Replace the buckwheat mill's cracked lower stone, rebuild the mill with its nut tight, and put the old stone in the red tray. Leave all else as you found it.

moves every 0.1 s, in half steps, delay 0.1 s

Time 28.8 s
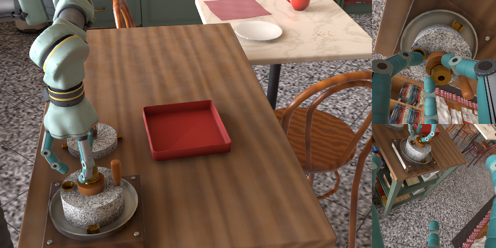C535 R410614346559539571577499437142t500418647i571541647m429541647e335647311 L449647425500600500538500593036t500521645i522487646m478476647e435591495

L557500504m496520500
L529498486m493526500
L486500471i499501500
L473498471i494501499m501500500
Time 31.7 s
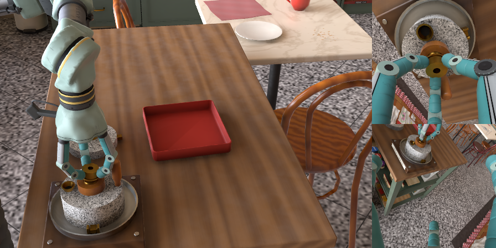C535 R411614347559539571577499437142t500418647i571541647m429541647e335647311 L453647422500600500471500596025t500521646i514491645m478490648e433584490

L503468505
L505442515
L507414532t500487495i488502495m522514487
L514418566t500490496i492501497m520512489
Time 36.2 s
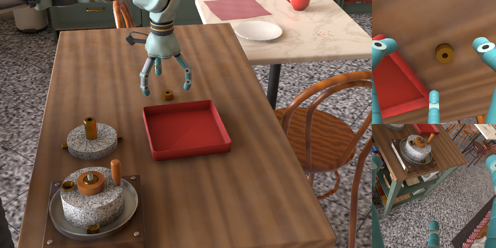C535 R411614347559539571577499437142t500418647i571541647m429541647e335647311 L483664533500600500473500596120t500569647i558466647m441466647e416606559

L459450354500508500500
L458450352498508501500t500502500
L458450352498510501500
L459452354499510503500t500499500
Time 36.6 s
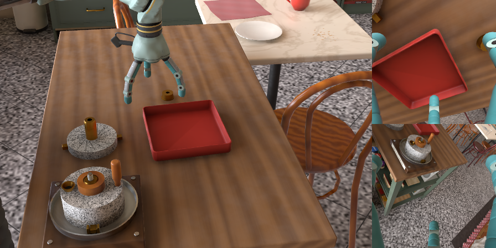C535 R411614347558539571577499437142t500418647i571541647m429541647e335647311 L476655509501600500478500597138t500578647i566461646m433462646e421600553

L459452354501510502500
L458452352500510500500
L456452353500508500500
L456452353498508501500
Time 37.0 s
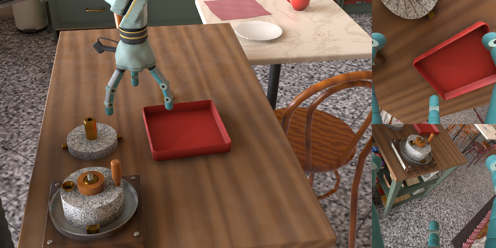C535 R411614347559539571577499437142t500418647i571541647m429541647e335647311 L470647483500600501483499599138t500577647i566461646m433462646e427592539

L459452354498508501500
L459452355498510501500
L459452355498510501500
L458452356499510498500
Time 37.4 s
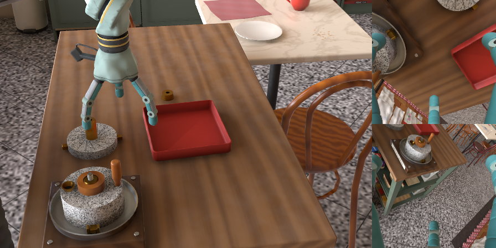C535 R411614347559539571577499437142t500418647i571541647m429541647e335647311 L463639458500600501488499599138t500577647i566461646m433462646e432584521

L458454356499508498500
L460468366499508498500
L466488383498508501500
L475514421
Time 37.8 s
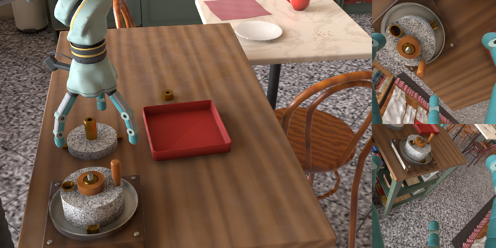C535 R411614347559539571577499437142t500418647i571541647m429541647e335647311 L457632433500600501493499600138t500577647i566461646m433462646e432577499

L485530460
L494528487
hold
hold
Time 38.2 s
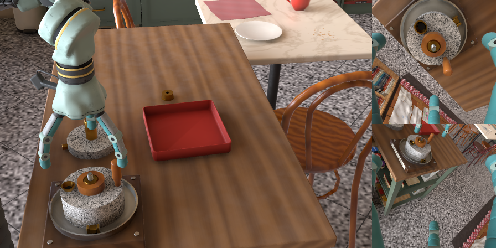C535 R411614347559539571577499437142t500418647i571541647m429541647e335647311 L454636422499600500496500600138t500577647i566461646m433462646e432579490

hold
hold
hold
L497516504
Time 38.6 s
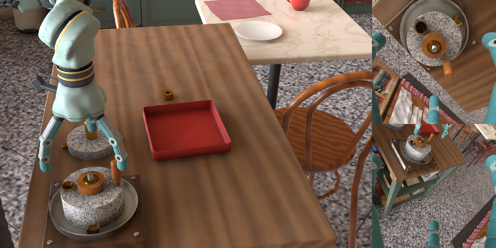C535 R411614347559539571577499437142t500418647i571541647m429541647e335647311 L454636422500600500496500600138t500577647i566461646m433462646e432580489

L498536505
L497562504
L499578503
L498588501
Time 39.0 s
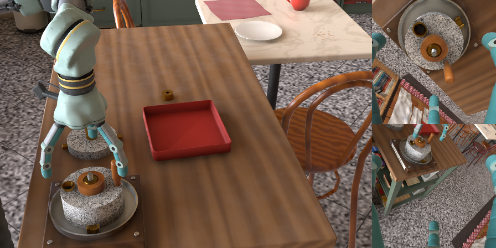C535 R411614347559539571577499437142t500418647i571541647m429541647e335647311 L454642422500600500496500600138t500577647i566461646m433462646e433583490

L497586504
L496572502
L496554502
L496530502
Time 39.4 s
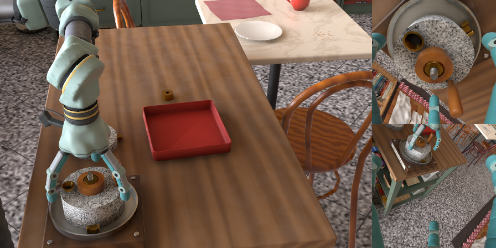C535 R411614347559539571577499437142t500418647i571541647m429541647e335647311 L454656422499600500496500600138t500577647i566461646m433462646e435593490

hold
hold
hold
Lt500496500i496503500m504502500
L499498503t500495500m505502500
